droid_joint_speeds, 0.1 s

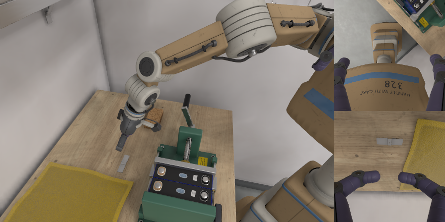R joints 106 -7 137 75 31 17 148, 524 -449 1037, 22 -24 -95, 72 69 -1, 25, tips 0 -22 130, 0 20 130. L joints 165 -22 -127 63 -19 90 -53, 279 -57 1411, 0 0 -100, 0 -100 0, 126, tips 0 75 146, 0 -74 147. Torso joints 655. Camera 657 -19 1574, -42 -60 -68, -84 55 3

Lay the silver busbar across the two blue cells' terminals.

[-0.48, 0.04, -0.15, -0.35, 0.06, -0.17, 0.28, 0.80, 0.000, 0.000, 0.000, 0.000, 0.000, 0.000, 0.00, 0.00, 0.00, 0.00, 0.00, 0.00, 0.00, 0.00, 0.000, 0.000, 0.000, 0.000, 0.000, 0.000, 0.001]
